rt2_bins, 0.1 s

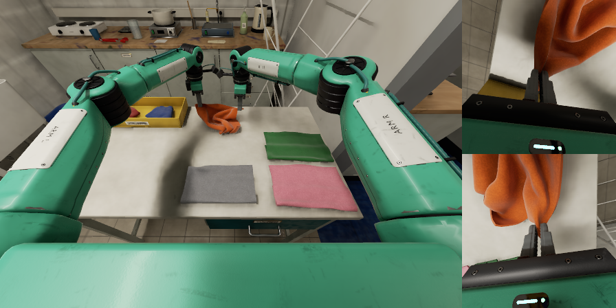R 765 -43 946, -3 -1 -100, 99 -10 -3, 7. L 795 152 944, -4 -1 -100, -98 -20 4, 4. Base. Head 0 52. Camera 133 0 1387, 62 0 -79, 0 -100 0

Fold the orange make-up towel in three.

0 123 128 137 128 130 129 237 123 129 137 126 131 126 255 128 128 128 128 128
